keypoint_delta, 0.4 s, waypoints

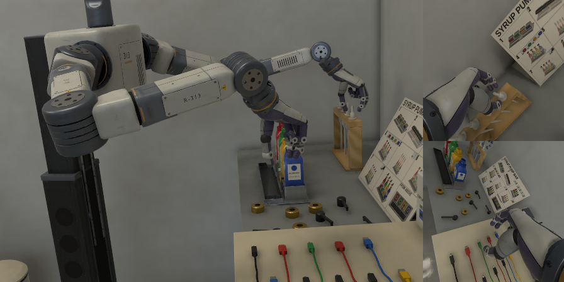R 124 316 1002, 0 100 1, 78 -1 63, 53, tips 15 13 124, 24 81 126, 7 81 125, -10 40 66, -21 39 59. L 458 369 1666, 0 100 0, -96 0 29, 30, tips 15 -24 125, 24 -70 126, 6 -70 125, -10 -40 66, -22 -39 60. Base. Camera 587, -2 26 97, 100 9 0

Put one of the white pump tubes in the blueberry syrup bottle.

Rt500500500i500500499m500500500r500500499l500500500 L499522500516500494485499504t500491500i500510500m500508500r500500500l500500499 B500500500
